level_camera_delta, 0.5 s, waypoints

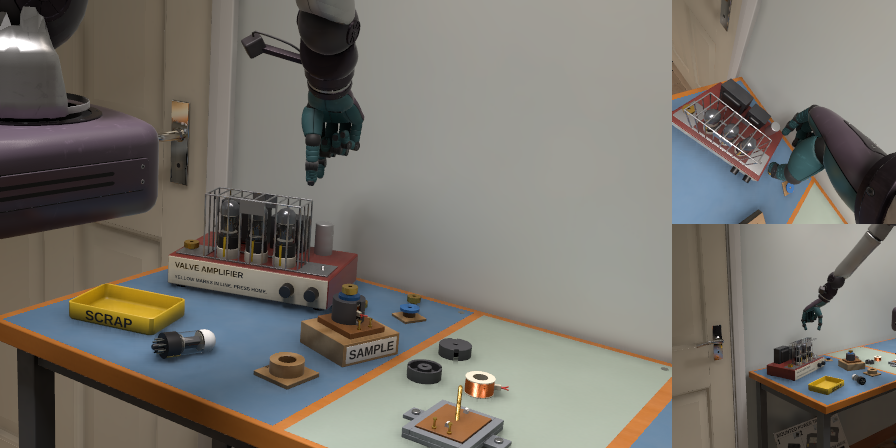R -9 281 1332, -4 100 -5, 17 6 98, 32, tips 15 14 124, 15 79 125, 6 44 74, -10 40 66, -21 39 60. Camera 473, 2 26 97, 100 -7 0

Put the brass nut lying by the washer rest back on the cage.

R576563479510488533501t499499500i500500500m500500499r500500500l499500499
